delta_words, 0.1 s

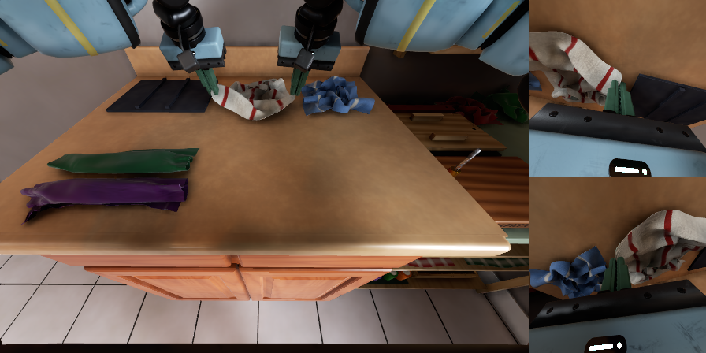R 76 183 449, -7 93 37, -100 -8 2, 2. L -129 185 454, 9 92 37, -100 8 4, 2. Base. Head 0 49. Camera 1158, 0 75 66, 100 0 0

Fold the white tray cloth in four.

R right 7 up 28 near 14 tipaway 2 tipleft 2 close 2 L left 1 up 27 near 14 tipaway 3 ccw 1 tipright 1 close 2 B500500500 E501500
